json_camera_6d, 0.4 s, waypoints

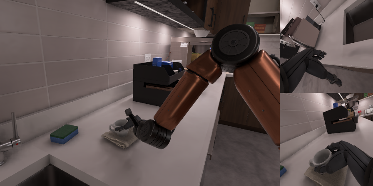R -70 128 656, -82 28 50, 42 -30 86, 56, tips 13 4 104, 17 73 105, 3 73 106, -11 70 102. L -91 289 -63, -3 96 28, 96 -5 28, 81, tips 13 10 103, 18 -89 104, 3 -89 105, -11 -90 102. Camera 372, 3 -96 -28
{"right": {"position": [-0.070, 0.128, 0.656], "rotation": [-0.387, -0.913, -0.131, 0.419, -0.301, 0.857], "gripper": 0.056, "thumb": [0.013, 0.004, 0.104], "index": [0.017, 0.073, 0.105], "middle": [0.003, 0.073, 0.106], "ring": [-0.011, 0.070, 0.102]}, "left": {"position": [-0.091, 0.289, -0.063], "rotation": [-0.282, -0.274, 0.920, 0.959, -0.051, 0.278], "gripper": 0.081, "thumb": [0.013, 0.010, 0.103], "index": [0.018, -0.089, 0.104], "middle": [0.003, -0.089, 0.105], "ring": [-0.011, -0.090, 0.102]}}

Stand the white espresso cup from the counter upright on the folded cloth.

{"right": {"position": [-0.070, 0.128, 0.656], "rotation": [-0.387, -0.913, -0.131, 0.419, -0.301, 0.857], "gripper": 0.039, "thumb": [0.015, 0.032, 0.100], "index": [0.017, 0.056, 0.104], "middle": [0.003, 0.064, 0.104], "ring": [-0.010, 0.066, 0.101]}, "left": {"position": [-0.091, 0.289, -0.063], "rotation": [-0.282, -0.274, 0.919, 0.959, -0.051, 0.279], "gripper": 0.081, "thumb": [0.013, 0.010, 0.103], "index": [0.018, -0.089, 0.104], "middle": [0.003, -0.089, 0.105], "ring": [-0.011, -0.090, 0.102]}}
